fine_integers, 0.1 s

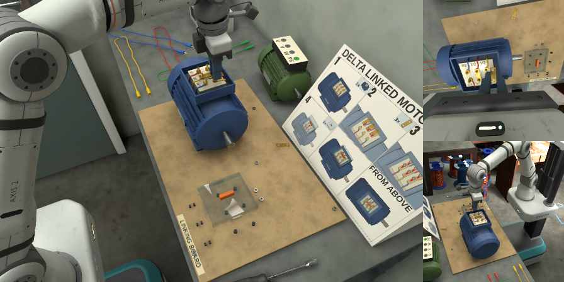R 597 255 263, 1 1 -100, -6 -100 -1, 12. Base. Camera 374 -309 754, 21 59 -78, 92 -39 -5
59651,25454,26308,-31348,968,-121,1179,0,0,0

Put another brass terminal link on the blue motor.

58845,26906,26081,-31361,148,-117,0,-14,0,-1
